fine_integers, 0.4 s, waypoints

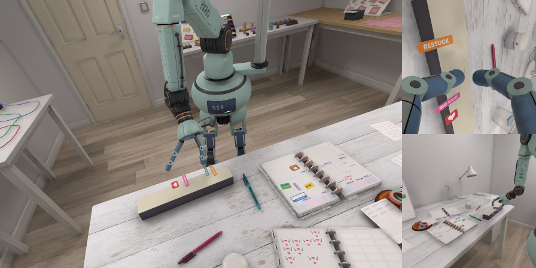R 471 -79 856, 66 29 -69, 75 -28 60, 78, tips 0 -15 146, 12 7 146, -98 57 127. Base. Camera 942 23 1353, -78 -14 -62, -6 99 -14
47114,-7895,85641,20704,17318,11137,7803,0,-1479,14621,1154,689,14608,-9752,5674,12684,0,0,0

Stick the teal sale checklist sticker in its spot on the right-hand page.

47113,-7899,85628,20705,17318,11137,8513,0,-1546,14660,1954,1189,14608,-9769,5685,12664,-2,15,0
